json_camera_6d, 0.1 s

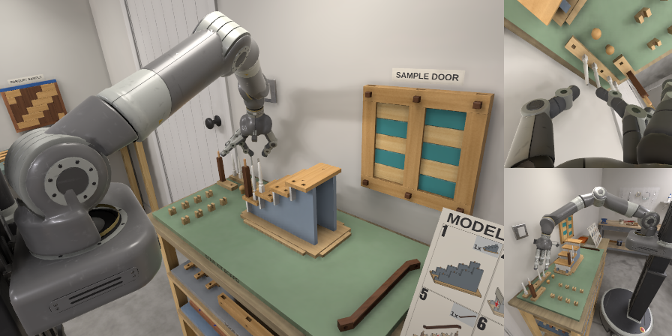R 21 -62 1276, 6 71 70, -99 -3 12, 28, tips 0 -27 176, 30 124 157, 0 25 178, -30 117 163. Base. Camera 647, -11 -91 -41
{"arm": {"position": [0.021, -0.062, 1.276], "rotation": [-0.107, 0.699, -0.707, -0.993, -0.035, 0.115], "gripper": 0.028, "thumb": [0.000, -0.027, 0.176], "index": [0.030, 0.124, 0.157], "middle": [0.000, 0.025, 0.178], "ring": [-0.030, 0.117, 0.163]}, "base": [0.000, 0.000, 0.000]}

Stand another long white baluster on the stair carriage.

{"arm": {"position": [0.021, -0.060, 1.278], "rotation": [-0.105, 0.701, -0.706, -0.993, -0.033, 0.115], "gripper": 0.029, "thumb": [0.000, -0.026, 0.175], "index": [0.030, 0.124, 0.157], "middle": [0.000, 0.024, 0.178], "ring": [-0.030, 0.122, 0.159]}, "base": [0.000, 0.000, 0.000]}
